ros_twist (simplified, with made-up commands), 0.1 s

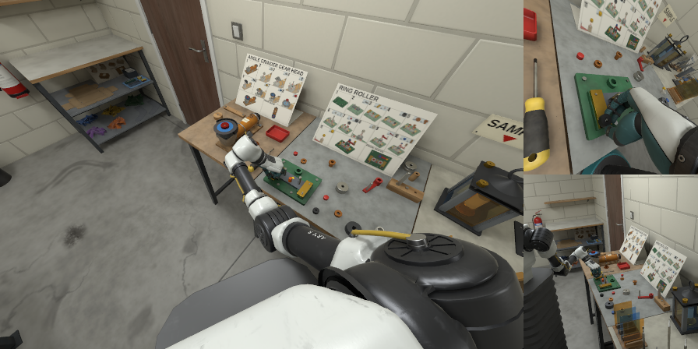R 512 -265 49, 0 0 -100, -23 -97 0, 10, tips 9 34 123, 23 64 125, 5 56 123, -10 43 56, -22 42 51. Base. Head -22 52. Camera 58 -30 701, 57 -23 -79, -38 -93 0

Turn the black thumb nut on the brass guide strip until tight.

twist: {linear: {x: -0.002, y: 0.000, z: 0.003}, angular: {x: -0.01, y: 0.02, z: -0.37}}
gripper: {position: 0.000}
thumb: {thumb_x: 0.012, thumb_y: 0.000, thumb_z: -0.001}
index: {index_x: 0.000, index_y: 0.000, index_z: 0.000}
middle: {middle_x: 0.000, middle_y: 0.000, middle_z: 0.000}
ring: {ring_x: 0.000, ring_y: 0.000, ring_z: 0.000}
little: {little_x: 0.000, little_y: 0.000, little_z: 0.000}
cmd_vel: {linear: {x: 0.000, y: 0.000}, angular: {z: 0.00}}
head: {pan: 0.00, tilt: 0.00}
